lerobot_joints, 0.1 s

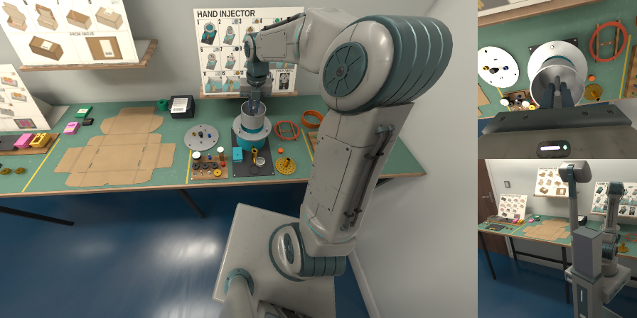R joints -16 22 17 93 -7 66 21, 503 245 195, 0 0 -100, 23 -97 0, 13. Torso joints 464. Base. Camera -9 169 635, 51 14 -85, 26 -97 0
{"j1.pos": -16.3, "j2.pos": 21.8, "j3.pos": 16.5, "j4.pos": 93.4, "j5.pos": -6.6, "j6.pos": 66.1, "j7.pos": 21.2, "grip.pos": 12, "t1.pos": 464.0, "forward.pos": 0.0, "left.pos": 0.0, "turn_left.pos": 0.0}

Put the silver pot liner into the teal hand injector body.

{"j1.pos": -16.2, "j2.pos": 22.0, "j3.pos": 16.4, "j4.pos": 94.3, "j5.pos": -6.7, "j6.pos": 64.8, "j7.pos": 21.2, "grip.pos": 7, "t1.pos": 464.1, "forward.pos": 0.0, "left.pos": 0.0, "turn_left.pos": 0.0}
